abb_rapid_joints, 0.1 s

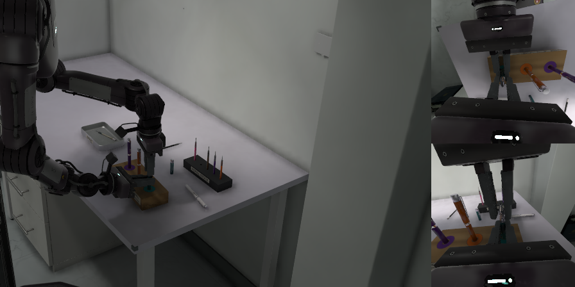R joints -5 8 -69 59 51 16 -151, 374 30 74, 92 33 -21, 34 -94 0, 9. L joints 0 2 -26 90 -42 -88 -102, 374 30 112, 0 0 -100, -18 98 0, 16. Torso joints 900. Base. Camera 204 -1387 998, 22 85 -48, 97 -22 6
T_ROB_R: MoveAbsJ [-5.4,7.6,-68.7,58.7,51.0,16.3,-150.7], vmax, fine, tool0;
T_ROB_R: g_MoveTo 9.5;
T_ROB_L: MoveAbsJ [-0.1,1.6,-26.0,89.5,-42.2,-88.1,-101.7], vmax, fine, tool0;
T_ROB_L: g_MoveTo 15.6;
Set_torso [900.0];
Set_base [0.0,0.0,0.0];

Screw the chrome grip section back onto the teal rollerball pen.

T_ROB_R: g_MoveTo 0.1;
T_ROB_L: MoveAbsJ [-1.8,1.8,-27.7,91.1,-28.8,-88.4,-84.3], vmax, fine, tool0;
Set_base [-0.1,-0.2,0.0];
